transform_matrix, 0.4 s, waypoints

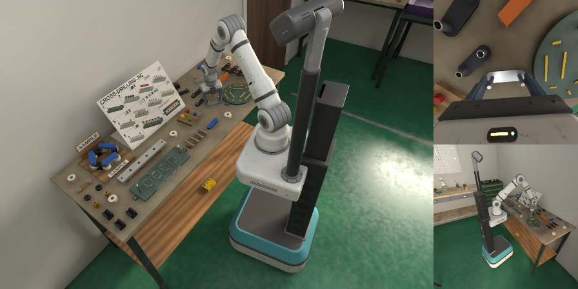R 502 -257 25, 0 -1 -100, -73 -68 0, 81. Base. Camera -179 896 1136, 34 -57 -75, -90 -43 -8
matrix: 0.679 -0.734 0.001 0.502 -0.734 -0.679 -0.007 -0.257 0.006 0.003 -1.000 0.025; gripper: 0.081
base: 0.000 0.000 0.000

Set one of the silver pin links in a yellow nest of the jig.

matrix: 0.679 -0.734 0.002 0.502 -0.734 -0.679 -0.007 -0.257 0.006 0.003 -1.000 0.025; gripper: 0.063
